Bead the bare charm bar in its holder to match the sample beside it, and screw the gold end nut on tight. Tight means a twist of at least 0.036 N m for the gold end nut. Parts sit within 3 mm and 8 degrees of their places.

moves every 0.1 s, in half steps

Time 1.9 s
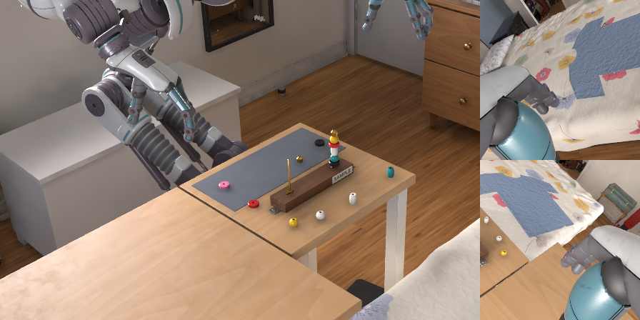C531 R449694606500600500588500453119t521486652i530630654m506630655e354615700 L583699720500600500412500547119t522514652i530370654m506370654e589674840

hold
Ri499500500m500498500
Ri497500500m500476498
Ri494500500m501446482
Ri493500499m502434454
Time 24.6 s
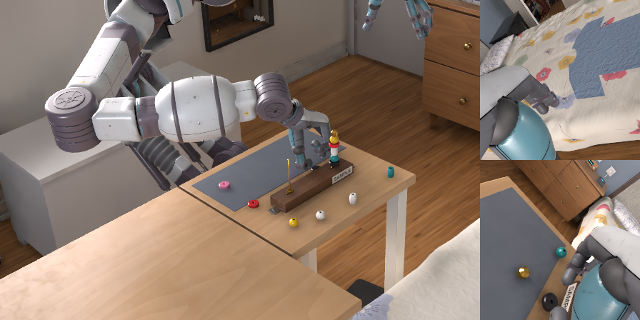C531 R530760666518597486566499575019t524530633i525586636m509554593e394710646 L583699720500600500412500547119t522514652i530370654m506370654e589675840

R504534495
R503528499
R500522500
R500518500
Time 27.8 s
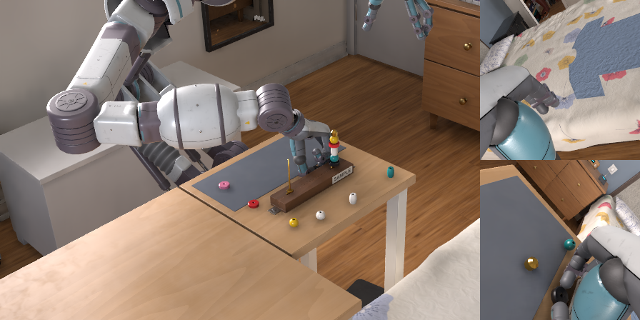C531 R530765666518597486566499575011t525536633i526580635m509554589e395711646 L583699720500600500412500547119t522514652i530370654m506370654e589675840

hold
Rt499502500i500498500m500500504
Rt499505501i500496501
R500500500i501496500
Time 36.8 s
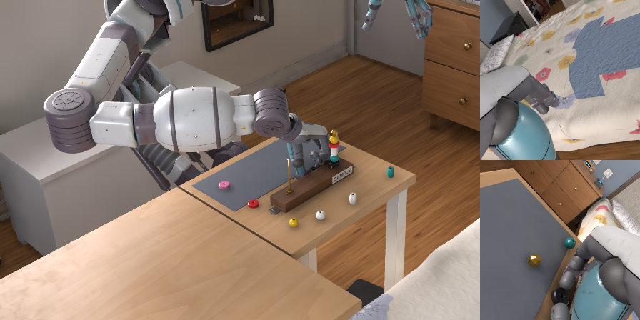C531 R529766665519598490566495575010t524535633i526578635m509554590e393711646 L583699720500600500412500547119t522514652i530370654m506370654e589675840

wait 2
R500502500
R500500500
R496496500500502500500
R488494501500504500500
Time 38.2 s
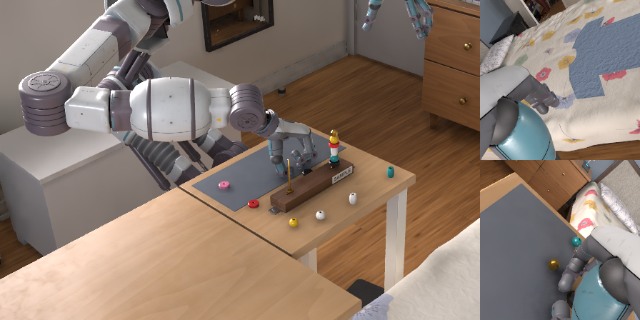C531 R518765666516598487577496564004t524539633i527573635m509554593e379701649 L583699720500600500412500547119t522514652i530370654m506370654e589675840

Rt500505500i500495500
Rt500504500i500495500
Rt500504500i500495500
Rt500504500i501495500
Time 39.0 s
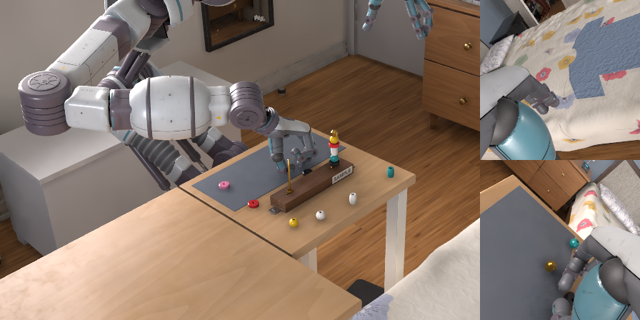C531 R518763666517598487577495564005t524540633i526577636m509554593e379700649 L583699720500600500412500547119t522514652i530370654m506370654e589675840

R503484499502498501500t500488501i499511499
R506490496505496504500t500492501
R512494494508492506500
R518498491511488510500t500499499
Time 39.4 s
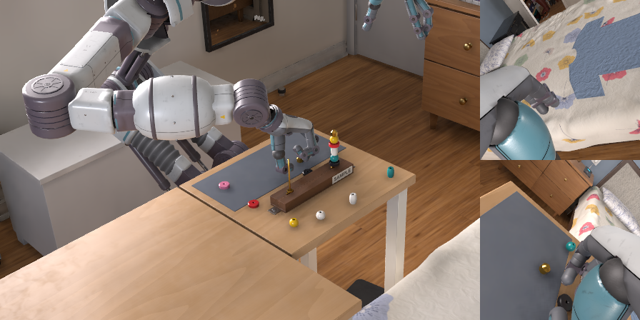C531 R519761665514599491574495567019t524530635i526586635m509554593e382702649 L583699720500600500412500547119t522514652i530370654m506370654e589675840

R520498490512486512500
R522498491514486513500
R522496491512486512500e559530488
R520498492510488511500e549522490
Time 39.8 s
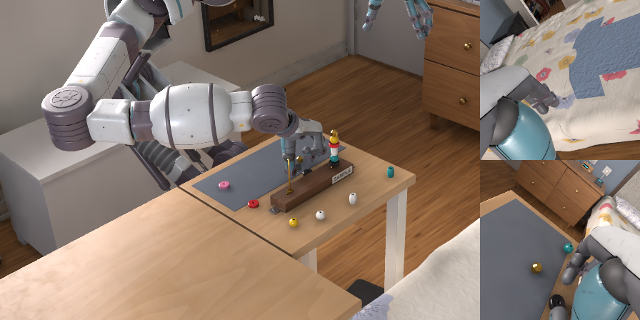C531 R523761664506600501568495573019t524531633i526586635m509554593e392709646 L583699720500600500412500547119t522514652i530370654m506370654e589675840

R513502495505492509500
R505512498502496505500
R503522499
R501526498502500501500
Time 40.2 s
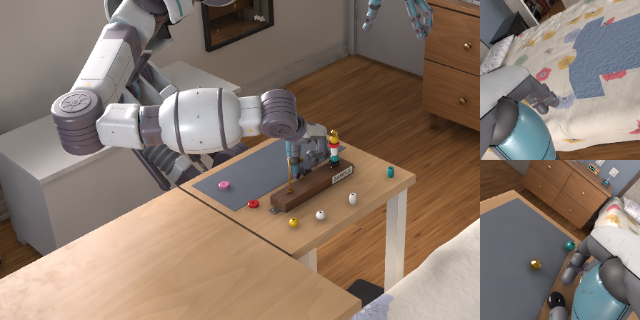C531 R525763663503600503566496575019t524531633i526586635m509554593e397712645 L583699720500600500412500547119t522514652i530370654m506370654e589675840

R501524498
R500518500
R500514500
hold
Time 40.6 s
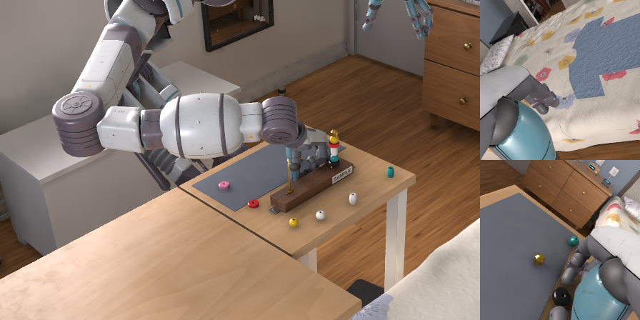C531 R525766663503600504566495575019t524531633i526586635m509554593e397713646 L583699720500600500412500547119t522514652i530370654m506370654e589675840

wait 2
R500504500t500501500i500499500
Rt500505500i500496500
hold
R500504500500500500500i500496501
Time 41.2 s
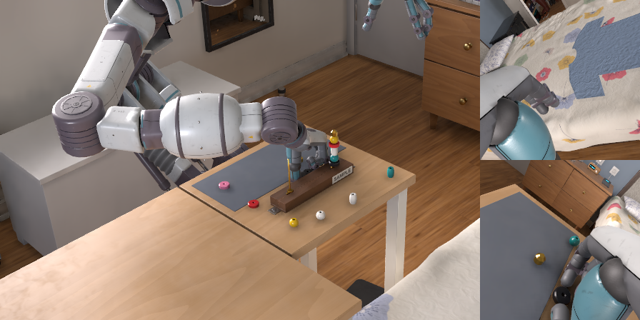C531 R525767663503600503566496575013t524534633i526582635m509554593e397713646 L583699720500600500412500547119t522514652i530370654m506370654e589675840

Ri500496501
Ri501496501
Rt500502500i501495500
Rt500500501i500498500
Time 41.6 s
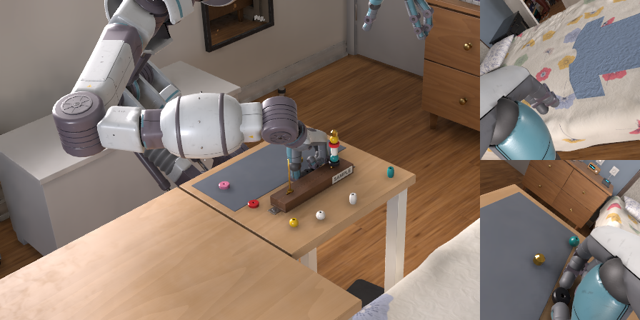C531 R525767663503600503566495575010t524536633i526578635m509554593e398713646 L583699720500600500412500547119t522514652i530370654m506370654e589675840

Rt500499500i500499499m500500499
Rm500500497
Rm500500496
Rt500501500i500498500
hold
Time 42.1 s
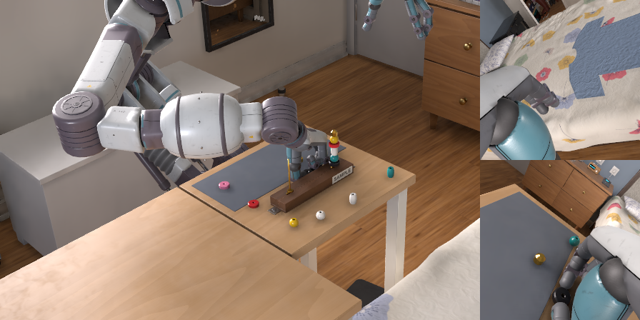C531 R525767663503600503566496575010t524536633i526578635m509554589e398713646 L583699720500600500412500547119t522514652i530370654m506370654e589675840

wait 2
R498500499
R498496499
R500490500
R500488500
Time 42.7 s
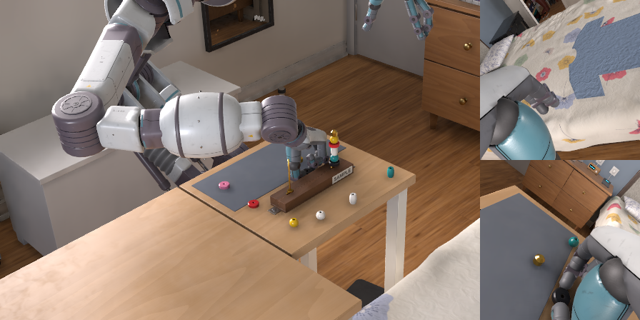C531 R524765663503600504566496575010t524536633i526578635m509554589e397713646 L583699720500600500412500547119t522514652i530370654m506370654e589675840

R500490500
R500496500
hold
hold
R484498497
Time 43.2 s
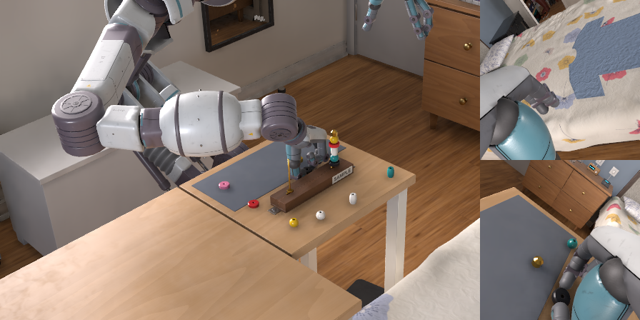C531 R524765663503600504566496575010t524536633i526578635m509554589e397712646 L583699720500600500412500547119t522514652i530370654m506370654e589675840

R467496495500504500500
R461496493500510500500
R466498493500516500500
R469500490500524500500
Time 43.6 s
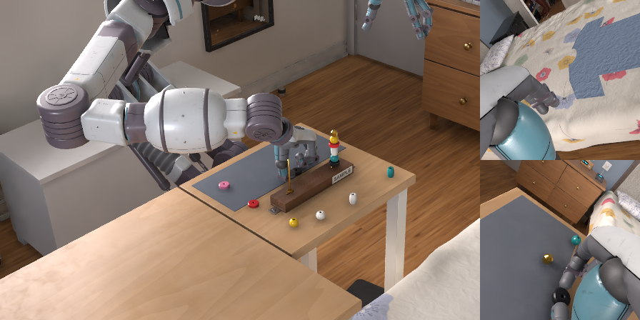C531 R517764661503600503572496569010t524536633i526578635m509554589e390708647 L583699720500600500412500547119t522514652i530370654m506370654e589675840

R467500486500532500500
R461500484500536500500
R461498484501538498500
R464500487501534498500
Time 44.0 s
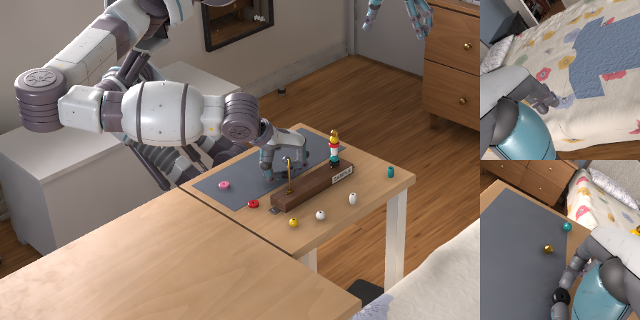C531 R510764658504600502587496549010t524536633i526578635m509554589e377698650 L583699720500600500412500547119t522514652i530370654m506370654e589675840

R470500488500530500500
R477500492500520500500
R487500494500512500500
R495500497500506500500
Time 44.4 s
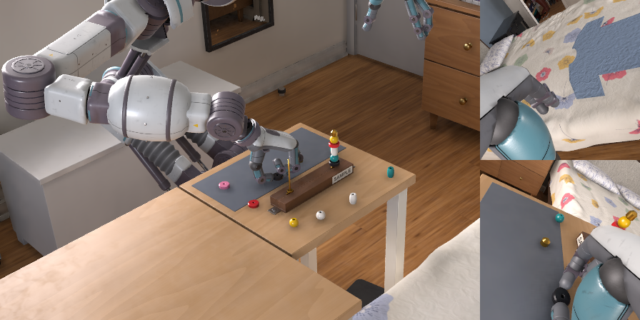C531 R506764657504600502593496537010t524536633i526578635m509554589e371692653 L583699720500600500412500547119t522514652i530370654m506370654e589675840

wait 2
R500500500
hold
R500490500500502500500
R501472498500504500500
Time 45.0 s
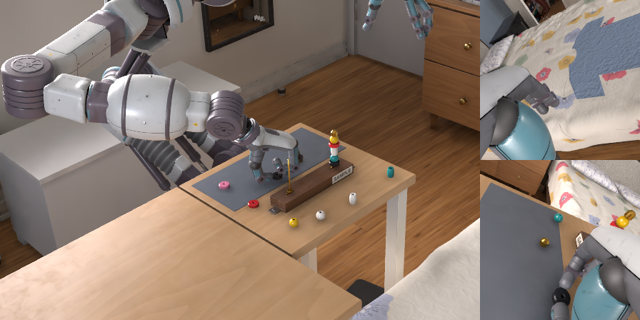C531 R506763657504600502593496536010t524536633i526578635m509554589e370691653 L583699720500600500412500547119t522514652i530370654m506370654e589675840

R502448496500508500500
R500428496500510500500
R500414496500512500500
R500408496500514500500
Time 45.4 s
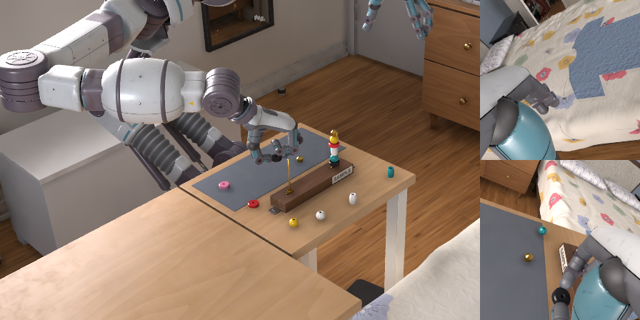C531 R506748656504600501595496529010t524536633i526578635m509554589e368688654 L583699720500600500412500547119t522514652i530370654m506370654e589675840

R504410491500514500500
R505416485500516500500
R510432469500516500500
R514452451500518500500
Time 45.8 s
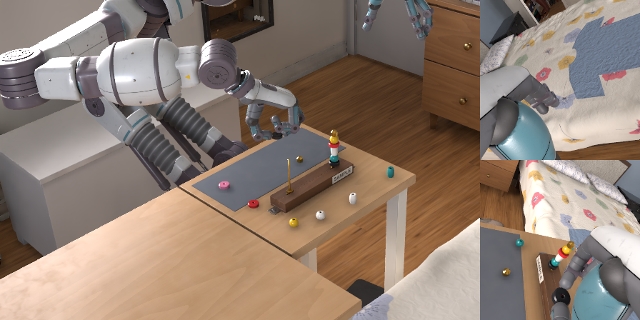C531 R507732652504600501598496519010t524536633i526578635m509554589e368687654 L583699720500600500412500547119t522514652i530370654m506370654e589675840

R520472434500520500500
R522488426500520500500
R521502432500518500500
R517516446500514500500
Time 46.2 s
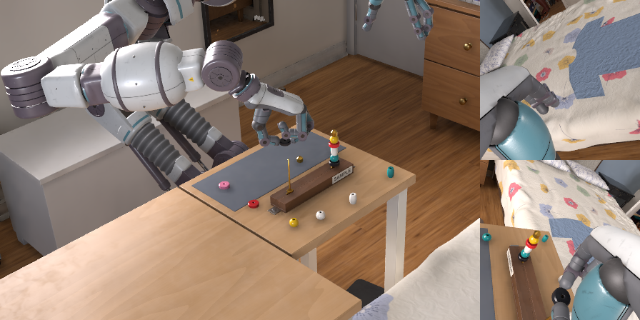C531 R512730638504600501600496505010t524536633i526578635m509554589e372691652 L583699720500600500412500547119t522514652i530370654m506370654e589675840

R510526465498508499500
R504528482
R500522496
R500512500
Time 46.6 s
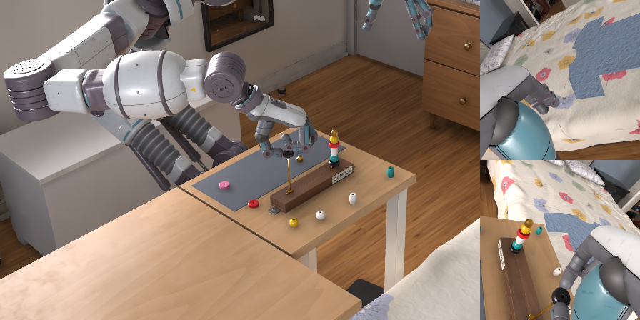C531 R513735634505600500600495503010t524536633i526578635m509554589e374692651 L583699720500600500412500547119t522514652i530370654m506370654e589675840

hold
hold
hold
R499504502
R499508502
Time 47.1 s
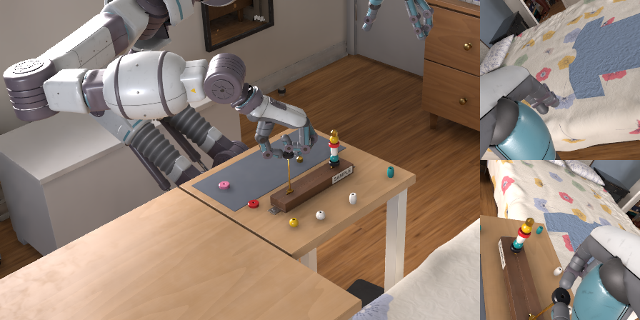C531 R512736635505600500600495503010t524536633i526578635m509554589e373692651 L583699720500600500412500547119t522514652i530370654m506370654e589675840

R499512502
R500512500
R500514500
R500520500
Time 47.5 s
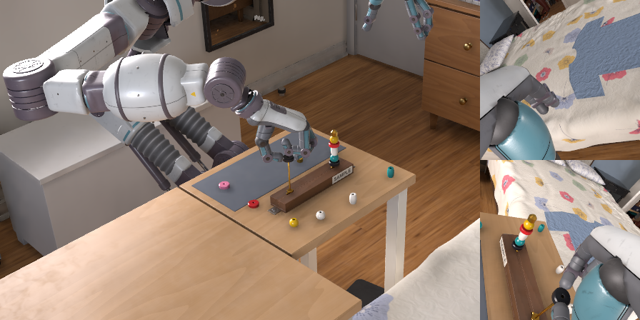C531 R512738635505600500600495503010t524536633i526578635m509554589e373692652 L583699720500600500412500547119t522514652i530370654m506370654e589675840

R500532500
R500546500
R500554500
R500556500
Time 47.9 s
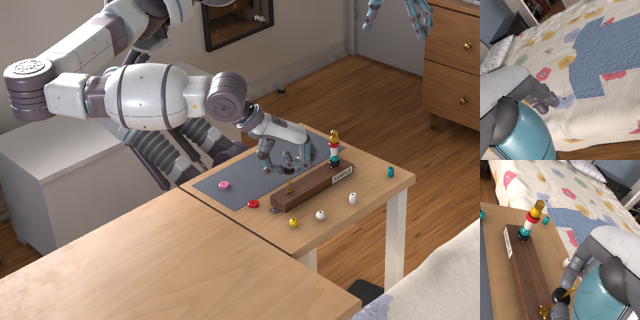C531 R512748635504600500600496503010t524536633i526578635m509554589e373693652 L583699720500600500412500547119t522514652i530370654m506370654e589675840

R500554500
R500550500
R500540500
R500526500t501501500i500499500m500500499
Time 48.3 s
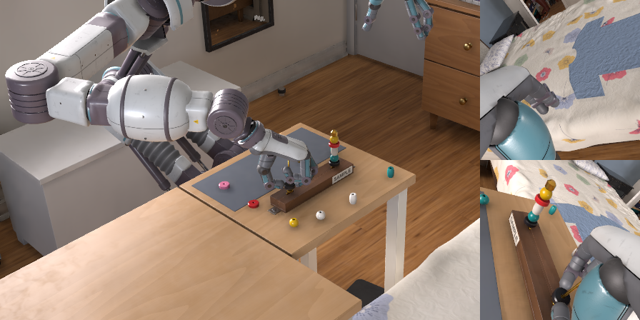C531 R513757635505600500600495503010t524536633i526578635m509554589e373694652 L583699720500600500412500547119t522514652i530370654m506370654e589675840

R500512500t500501500
R500506500t500499500i500501500m500500501
Rm500500501
Rt500499500i500501500
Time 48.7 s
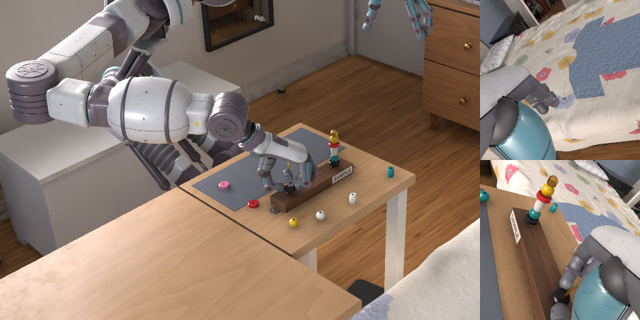C531 R513758635505600500600495503011t524535633i526579636m509554589e373694652 L583699720500600500412500547119t522514652i530370654m506370654e589675840

Rt500498500i500501500
Rt500497500i500503500
Rt500497500i499505500m500500501
Rt500499500m500500502
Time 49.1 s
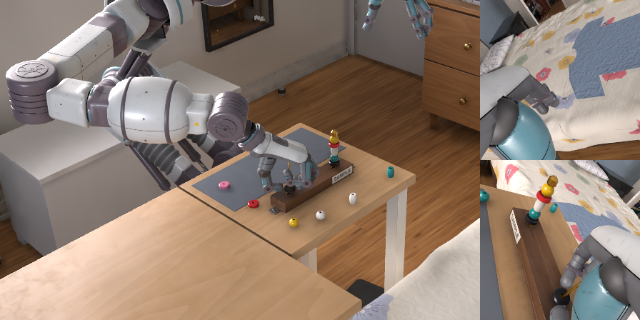C531 R513758635505600500600495503016t524532633i526583636m509554589e373694652 L583699720500600500412500547119t522514652i530370654m506370654e589675840

R500490500t500501500i500501499m500500503
R500472500
R500446500m500500502
R500422500
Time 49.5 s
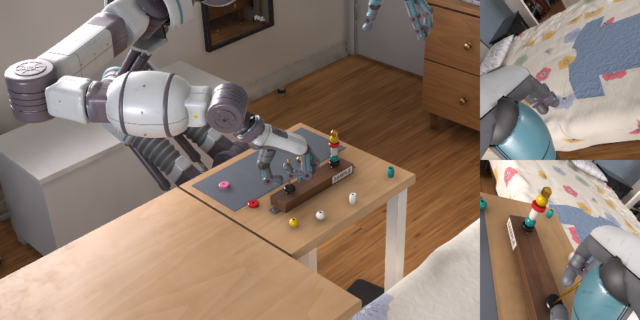C531 R513751635505600500600495503015t524533633i526583635m509554592e373693652 L583699720500600500412500547119t522514652i530370654m506370654e589675840

R500404500
R500398500
R502412505
R507434512
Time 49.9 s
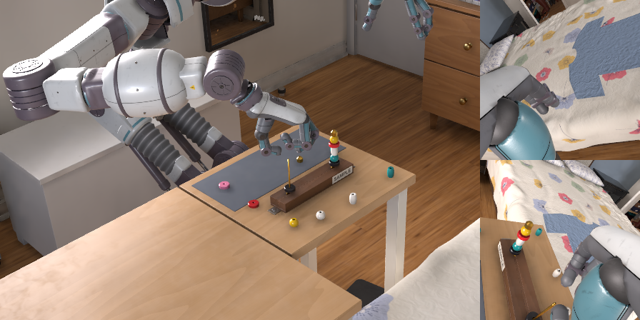C531 R513732635505600500600495503015t524533633i526583635m509554593e373692652 L583699720500600500412500547119t522514652i530370654m506370654e589675840

R518462528
R529486547501502503500e526516488
R539506567e536520486
R549514583499500502500e545528484
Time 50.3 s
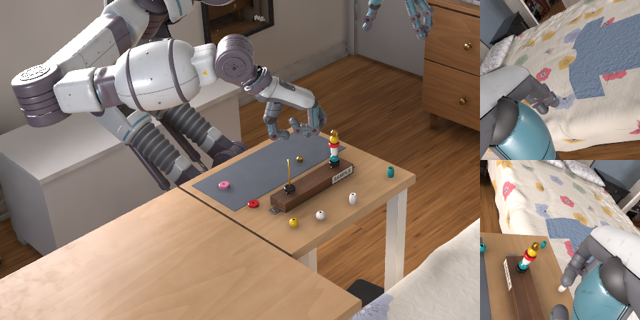C531 R519730646504600500600496502015t524533633i526583635m509554593e378695649 L583699720500600500412500547119t522514652i530370654m506370654e589674840

R555522595499498502500e560540482
R557522598501500503500e569544482
R559522599501500503500e575546482
R557522598e580544485
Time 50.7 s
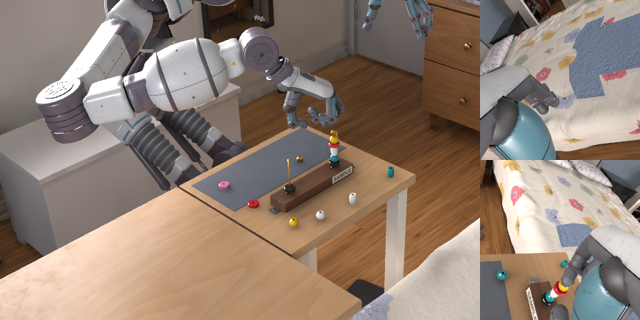C531 R530734665502600500600498503015t524533633i526583635m509554593e391704646 L583699720500600500412500547119t522514652i530370654m506370654e589674840

R556526595499500502500e586542488
R552534591499500502500
R544542576499500502500
R531554555
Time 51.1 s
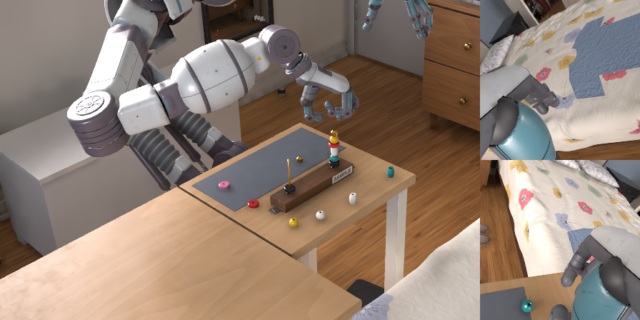C531 R540741682500600499600500502015t524533633i526583635m509554593e407713644 L583699720500600500412500547119t522514652i530370654m506370654e589675840

R519562531
R508568515
R504570506
R501572503
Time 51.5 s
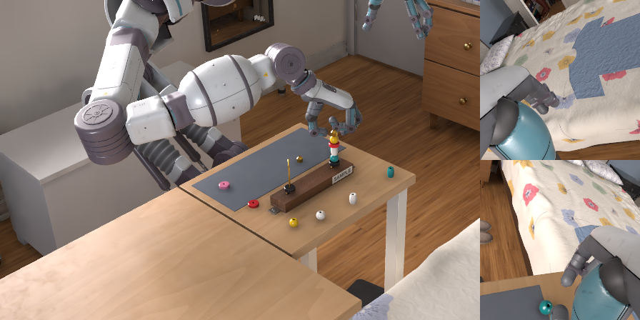C531 R542755686500600500600500502015t524533633i526583635m509554593e410718645 L583699720500600500412500547119t522514652i530370654m506370654e589675840

R499566502
R498552499
R501534498500500500500
R500524500
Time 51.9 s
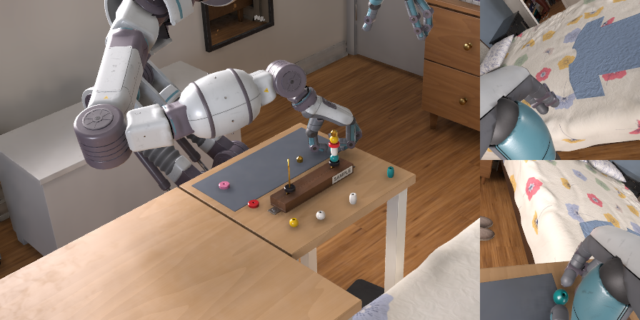C531 R542765686500600500600500503015t524533633i526583635m509554593e408722646 L583699720500600500412500547119t522514652i530370654m506370654e589675840

R500514500
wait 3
Rt500499500i500501500
hold
Rt500503500i500497500
Rt500505500i500496500
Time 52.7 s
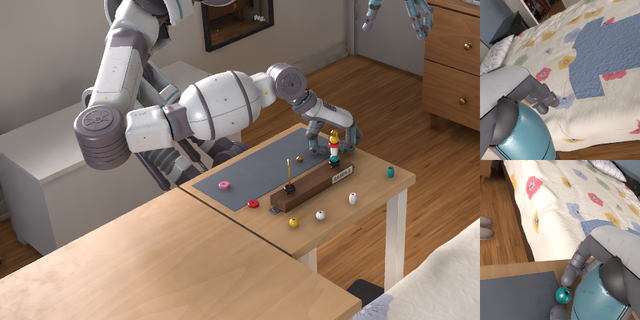C531 R542766686500600500600500503015t524533633i526583635m509554593e408722646 L583699720500600500412500547119t522514652i530370654m506370654e589675840

Ri500496500
Ri501496500
Ri501496500
Rt500501500i500501500
Rt500502500
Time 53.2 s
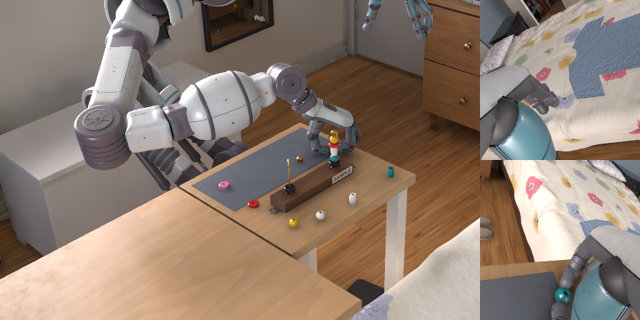C531 R542766685500600500600500502008t524538633i526579635m509554593e408722646 L583699720500600500412500547119t522514652i530370654m506370654e589675840

Rt500503500
Rt500503500
Rt500503500
Rt500503500
hold
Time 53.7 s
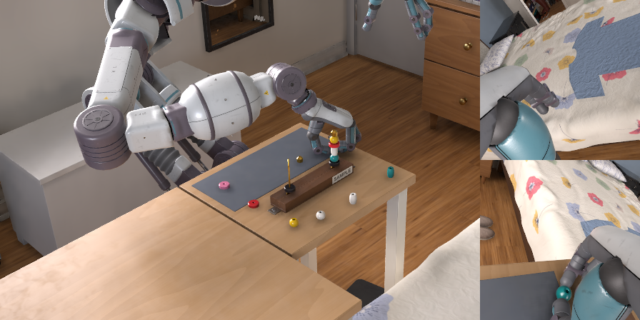C531 R542766686500600500600500503005t524542633i526581635m509554593e408722646 L583699720500600500412500547119t522514652i530370654m506370654e589675840

Rt500498500
Rt500499499i500497499m500500499
Rt500500499m500500496
hold
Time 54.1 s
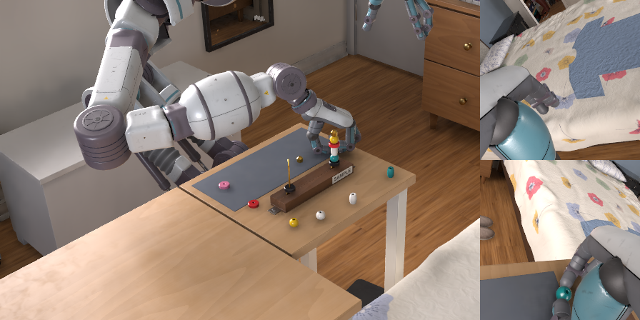C531 R542766686500600500600500503005t524541633i526579635m509554590e408722646 L583699720500600500412500547119t522514652i530370654m506370654e589675840

R500490500m500500496
R500472500m500500496e504488497
R500446500e507478494
R500422500m500500497e512472493
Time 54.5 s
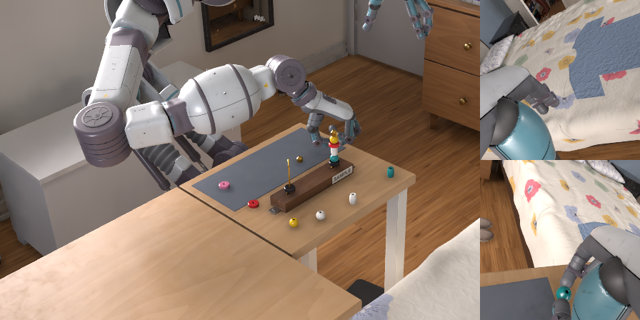C531 R542759685500600500600500502005t524541633i526579635m509554586e408720645 L583699720500600500412500547119t522514652i530370654m506370654e589674840

R498406499
R496398494
R489406481m500501499
R480422464
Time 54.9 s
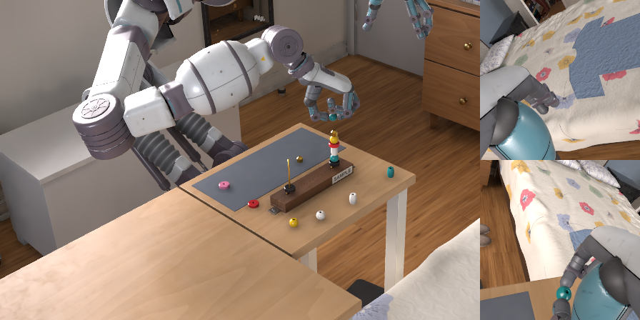C531 R540740683500600500600500503006t524541633i526579635m509555584e410714644 L583699720500600500412500547119t522514652i530370654m506370654e589675840

R468444442
R455466423m500500499
R446480408
R443488402
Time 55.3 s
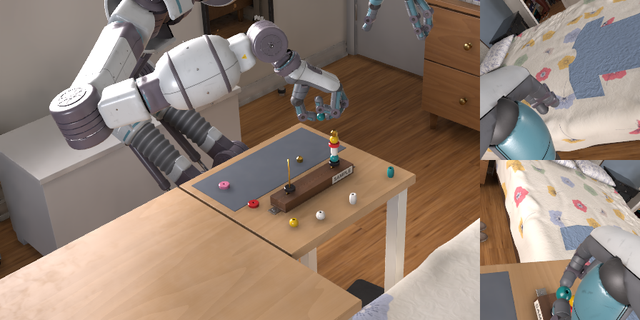C531 R531733667500600500600500503006t524541633i526579635m509555583e399708645 L583699720500600500412500547119t522514652i530370654m506370654e589675840

R443492400e422454514
R443492402e431454516
R443492402e434460517
R444494405e446464516
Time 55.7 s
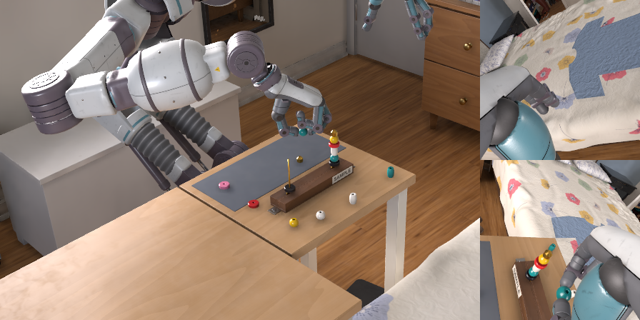C531 R520731647500600500600500503006t524541633i526579635m509555583e384699648 L583699720500600500412500547119t522514652i530370654m506370654e589675840

R452498415
R459510432
R473518454
R487524476
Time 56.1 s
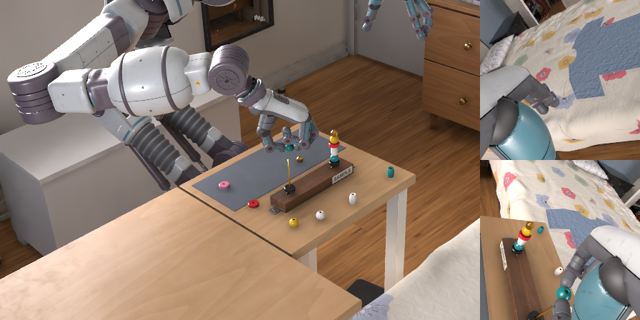C531 R512733635500600500600500503006t524541633i526579635m509555583e376694650 L583699720500600500412500547119t522514652i530370654m506370654e589675840

R496518494
R500510500
hold
hold
R497506501
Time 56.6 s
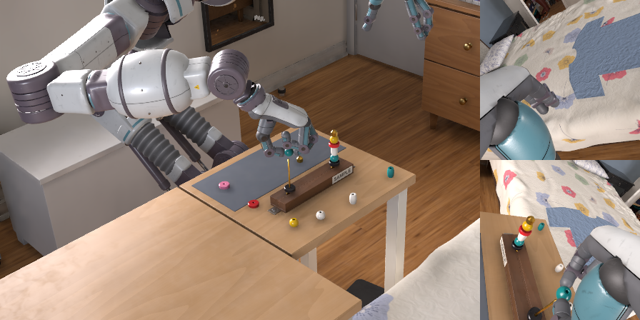C531 R512735635500600500600500503006t524541633i526579635m509555583e376694651 L583699720500600500412500547119t522514652i530370654m506370654e589675840

R495510502
R496512500
R499510502
R500510500
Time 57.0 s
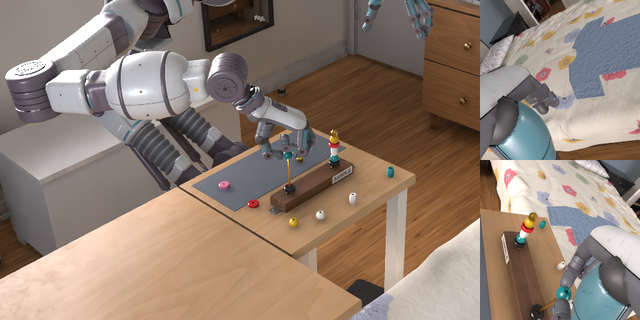C531 R511737635500600500600500503006t524541633i526579635m509555583e375693651 L583699720500600500412500547119t522514652i530370654m506370654e589675840

R500514500
R500524500
R500536500
R500548500
